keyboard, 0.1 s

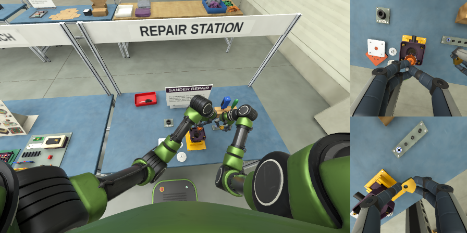R 321 770 391, 2 100 -1, 86 -2 -50, 21, tips 0 -21 145, 12 18 146, -12 17 146. L 159 668 358, -10 99 7, 99 9 14, 0, tips 0 7 144, 12 -7 147, -12 1 143. Base. Head -4 58. Camera 944, 0 85 53, 100 0 0

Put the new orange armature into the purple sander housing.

R> x15 L> d1 f11 j1 thumb 0 1 1
